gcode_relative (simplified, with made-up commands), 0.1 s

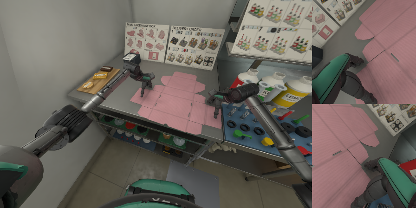R 539 -254 21, -10 0 -100, 99 4 -10, 96, tips 15 -12 123, 21 106 124, 4 106 125, -13 107 122, -28 104 102. L 649 149 22, -10 3 -99, -94 31 10, 96, tips 15 12 123, 21 -106 124, 4 -106 125, -13 -107 122, -28 -104 102. Base. Head 7 42. Camera 128 17 485, 66 8 -75, 12 -99 -1

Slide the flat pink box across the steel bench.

T1 G91 G1 X0.1 Y0.0 Z-0.9
T2 G91 G1 X0.0 Y0.1 Z-1.1
